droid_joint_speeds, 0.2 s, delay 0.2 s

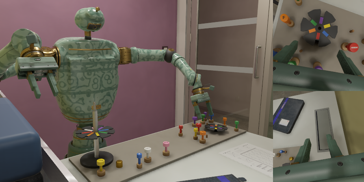R joints 77 59 -47 94 88 -87 -133, 643 -389 339, 70 5 -71, 9 -100 1, 40. L joints 105 71 -123 89 92 -47 -138, 542 484 92, 41 2 -91, 6 -100 1, 100. Torso joints 291. Base. Camera 1327 -560 458, -80 58 -18, 59 81 -1

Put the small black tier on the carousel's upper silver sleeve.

[0.00, 0.00, 0.00, 0.00, 0.00, 0.00, 0.00, 0.64, 0.00, 0.00, 0.00, 0.00, 0.00, 0.00, 0.00, 0.10, 0.000, 0.000, 0.000, 0.00]
